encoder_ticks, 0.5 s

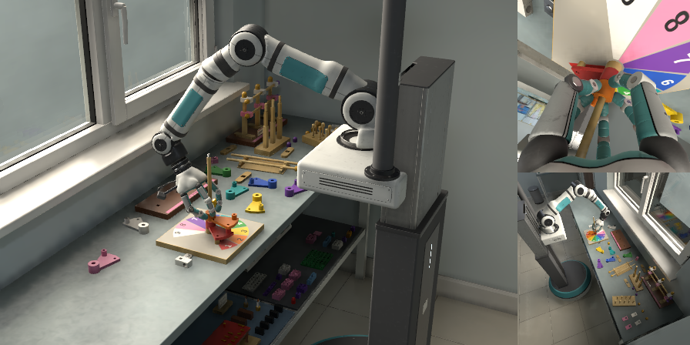R joints -13 60 86 6 68 114, 495 124 816, -56 -2 -83, -22 -96 17, 29, tips 0 -19 146, 25 -8 147, 12 17 147, -16 22 147, -25 -8 147. Torso joints 725. Base. Camera -569 1856 1865, 42 -81 -41, -89 -46 0
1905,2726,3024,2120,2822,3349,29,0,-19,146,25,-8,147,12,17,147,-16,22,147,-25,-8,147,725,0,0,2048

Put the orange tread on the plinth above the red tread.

1905,2727,3026,2120,2816,3349,31,0,-20,146,25,-8,147,12,19,147,-17,23,147,-25,-8,147,725,0,0,2048
